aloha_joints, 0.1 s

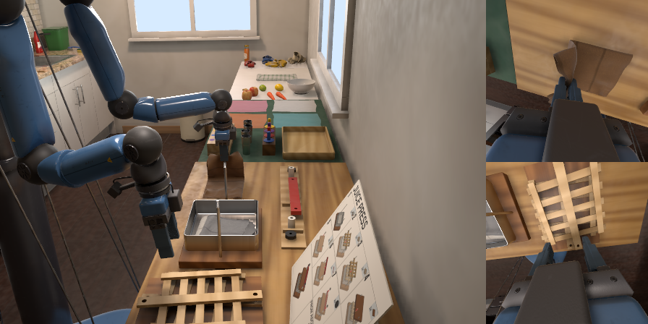R joints 25 -2 115 3 -106 -24, 413 -357 192, 14 0 -99, 0 -100 0, 59. L joints 10 8 87 -10 -93 -12, 483 326 105, 0 17 -98, -2 -98 -17, 9. Torso joints 842. Base. Camera 602 -1129 709, -3 92 -40, 100 2 -3
[0.178, 0.148, 1.514, -0.171, -1.630, -0.206, 0.10, 0.435, -0.028, 2.004, 0.058, -1.848, -0.417, 0.63, 0.842, 0.000, 0.000, 0.000]

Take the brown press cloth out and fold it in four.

[0.098, 0.127, 1.511, -0.223, -1.605, -0.125, 0.06, 0.435, -0.028, 2.004, 0.058, -1.848, -0.417, 0.63, 0.842, 0.000, 0.000, -0.001]
